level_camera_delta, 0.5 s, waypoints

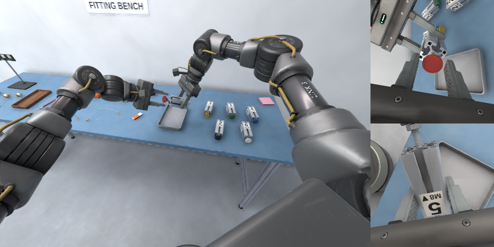R -23 420 583, -43 89 -12, -45 -10 89, 40. L -94 370 543, 75 50 43, -30 85 -44, 40. Camera 1400, 0 69 72, 100 0 0

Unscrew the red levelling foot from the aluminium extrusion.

R500500500500500500460 L500500500607571562500
